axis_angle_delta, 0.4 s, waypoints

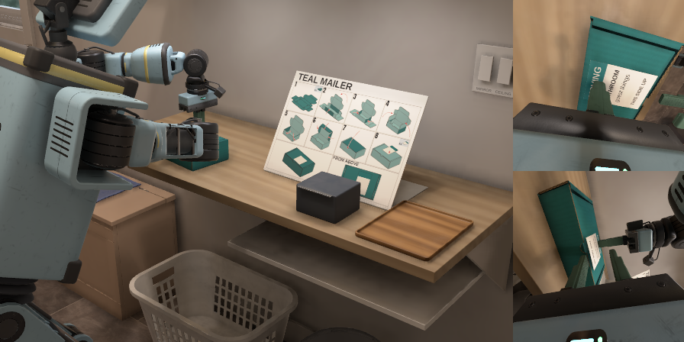R 487 176 94, 97 16 -18, 18 2 98, 40. L 617 178 77, 0 0 -100, -100 1 0, 0. Base. Camera -548 -1352 738, 62 68 -38, 73 -68 -2

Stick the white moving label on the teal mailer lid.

right position: -1.4 -0.2 0.4; rotation: 0.15 0.21 -0.97 0.1; gripper: 4.0
left position: -2.5 0.1 0.8; rotation: -0.03 0.98 -0.19 0.2; gripper: 0.0
base: 0.0 0.0 0.0
